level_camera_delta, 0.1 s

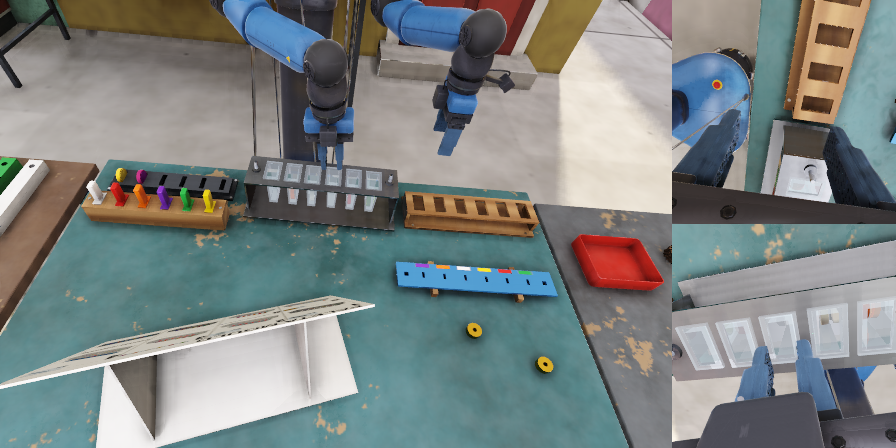R 35 546 605, 12 99 0, -99 12 6, 23. L 276 497 651, 0 100 0, -6 0 -100, 72. Base. Camera 692, 6 78 62, 100 -8 0

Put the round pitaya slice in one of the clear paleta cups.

R450501505500499501500 L500500500 B500500500
